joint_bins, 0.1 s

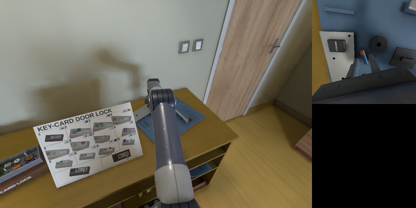R joints 27 74 32 0 75 34, 647 -295 41, -1 1 -100, -88 -48 0, 31. Torso joints 478. Base. Camera 13 105 734, 64 -43 -64, -55 -83 0

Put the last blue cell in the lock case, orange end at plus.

128 129 128 128 127 128 71 128 128 128 128
